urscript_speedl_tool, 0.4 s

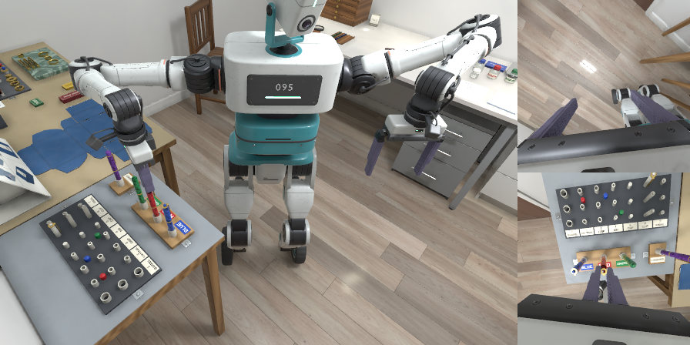R -284 655 592, 0 100 0, -54 0 84, 15. L 388 590 609, 0 100 0, -100 0 -5, 128. Base. Camera 831, 3 71 70, 100 -4 0

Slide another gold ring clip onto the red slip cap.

speedl(in_tool([0.008, -0.004, 0.022, 0.00, 0.00, 0.00]), a=5) # right
rq_move(255) # right
speedl(in_tool([0.000, 0.000, 0.000, 0.00, 0.00, 0.00]), a=5) # left
rq_move(0) # left
set_base([0.000, 0.000, 0.000])
